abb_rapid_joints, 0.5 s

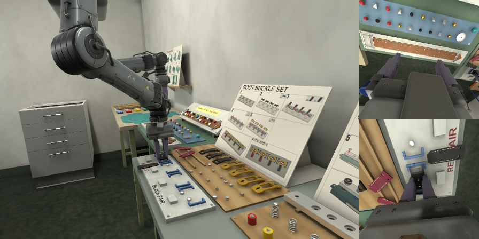R joints -12 21 -41 91 -18 -68 -28, 219 -119 825, 0 -1 -100, -100 1 0, 21. L joints -13 -2 9 113 3 -100 -12, 350 303 1002, 0 0 -100, 0 -100 0, 94. Torso joints 675. Base. Camera 28 -943 1130, 31 93 -20, 94 -33 -7
T_ROB_R: MoveAbsJ [-12.0,20.6,-41.4,91.2,-18.1,-68.1,-28.0], vmax, fine, tool0;
T_ROB_R: g_MoveTo 20.8;
T_ROB_L: MoveAbsJ [-12.9,-1.6,9.1,112.7,2.8,-99.7,-12.0], vmax, fine, tool0;
T_ROB_L: g_MoveTo 94.0;
Set_torso [675.3];
Set_base [0.0,0.0,0.0];

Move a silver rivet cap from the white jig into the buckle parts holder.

T_ROB_R: MoveAbsJ [-12.3,20.7,-41.0,92.1,-18.4,-68.8,-27.9], vmax, fine, tool0;
T_ROB_R: g_MoveTo 35.8;
Set_base [0.0,0.1,0.0];
